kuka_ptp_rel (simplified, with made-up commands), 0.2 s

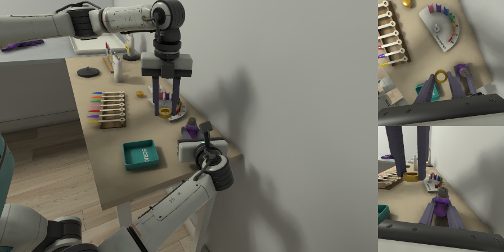R joints 40 -1 -21 63 -102 65 -69, 595 109 21, 19 94 -29, 98 -20 0, 32. L joints 90 27 -77 84 -91 103 132, 513 131 99, 0 0 -100, 97 -25 0, 40. Torso joints 241. Base. Camera 333 -380 437, 38 72 -58, 91 -40 10

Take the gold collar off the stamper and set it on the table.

R: PTP_REL {A1 -0.06, A2 -0.01, A3 0.01, A4 -0.03, A5 0.01, A6 -0.02, A7 -0.11}
R: GRIP(0.0)
L: PTP_REL {A1 -1.17, A2 1.97, A3 -1.71, A4 3.82, A5 -0.42, A6 -2.17, A7 -10.07}
L: GRIP(30.2)
